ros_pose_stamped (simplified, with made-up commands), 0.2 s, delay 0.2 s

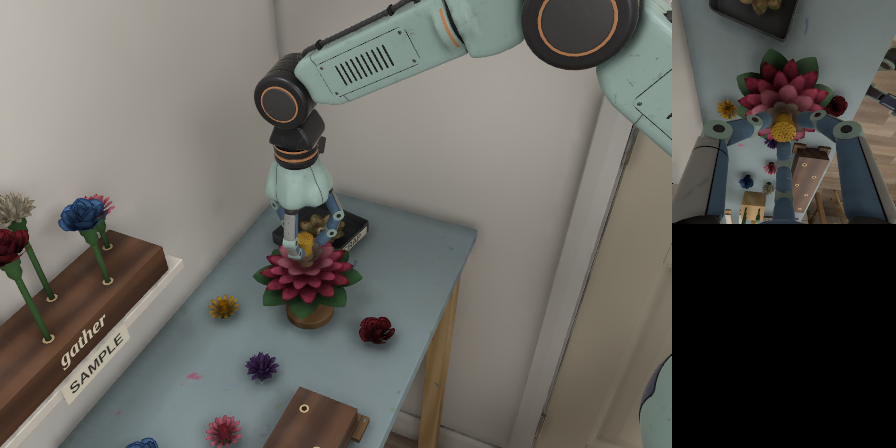R 529 284 162, 0 0 -100, -100 -6 0, 34, tips 0 -25 147, 22 13 147, -22 12 147. Base. Camera -55 692 790, 60 -48 -65, -65 -76 -3
pose: {position: {x: 0.5292, y: 0.2838, z: 0.1620}, orientation: {x: 0.729, y: -0.684, z: 0.003, w: 0.000}}
gripper: {position: 0.0344}
thumb: {thumb_x: 0.0000, thumb_y: -0.0255, thumb_z: 0.1470}
index: {index_x: 0.0219, index_y: 0.0129, index_z: 0.1469}
middle: {middle_x: -0.0216, middle_y: 0.0122, middle_z: 0.1465}
base: {forward: 0.0000, left: 0.0000, turn_left: 0.000}

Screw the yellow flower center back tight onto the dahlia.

pose: {position: {x: 0.5290, y: 0.2838, z: 0.1619}, orientation: {x: 0.745, y: -0.668, z: 0.002, w: -0.001}}
gripper: {position: 0.0249}
thumb: {thumb_x: 0.0000, thumb_y: -0.0195, thumb_z: 0.1470}
index: {index_x: 0.0169, index_y: 0.0099, index_z: 0.1469}
middle: {middle_x: -0.0176, middle_y: 0.0102, middle_z: 0.1465}
